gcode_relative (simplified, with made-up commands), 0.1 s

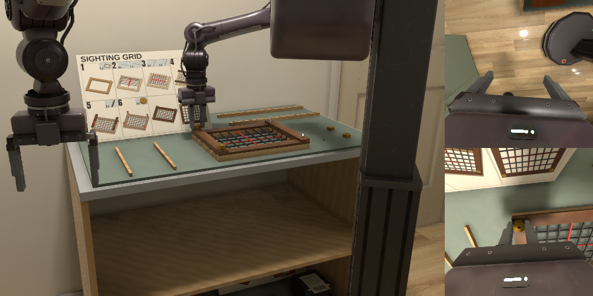R 447 -398 61, 0 0 -100, -79 -61 0, 24. L 449 329 162, 0 0 -100, -88 -47 0, 110. Base. Camera -15 939 463, 26 -91 -32, -96 -27 0

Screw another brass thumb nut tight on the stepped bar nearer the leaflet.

T1 G91 G1 X0.0 Y0.0 Z0.0 A0.0 B0.0 C-11.9 S0.3
